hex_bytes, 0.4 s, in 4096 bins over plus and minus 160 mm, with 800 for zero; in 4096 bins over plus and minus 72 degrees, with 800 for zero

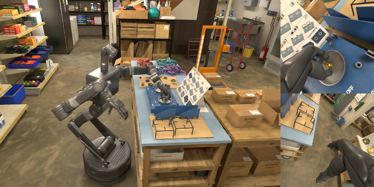R -118 720 1004, 0 100 0, 97 0 -26, 96, tips 15 -12 123, 21 106 124, 4 106 125, -13 107 122, -28 104 102. L 248 890 1489, 0 100 -1, -98 0 21, 18, tips 16 -30 124, 24 -63 126, 6 -64 125, -10 -40 66, -21 -39 59. Base. Camera 962, 2 49 87, 100 -3 0

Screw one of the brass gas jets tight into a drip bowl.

7F580780780080080000080080080080080080080080080080080080080080080080A7FA8058037FC846FFF8147387BA7F58667DA7F385F7D68008017E68048017DF800800800
